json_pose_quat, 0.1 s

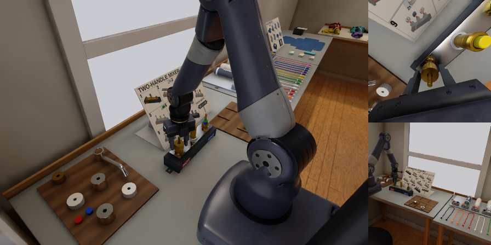R 398 -77 101, 0 0 -100, -48 -88 0, 48. Base. Camera 56 388 655, 45 -65 -61, -81 -59 3
{"arm": {"position": [0.398, -0.077, 0.101], "rotation": [0.000, -0.969, 0.247, 0.001], "gripper": 0.048}, "base": [0.000, 0.000, 0.000]}

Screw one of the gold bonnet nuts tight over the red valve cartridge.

{"arm": {"position": [0.397, -0.078, 0.100]}}
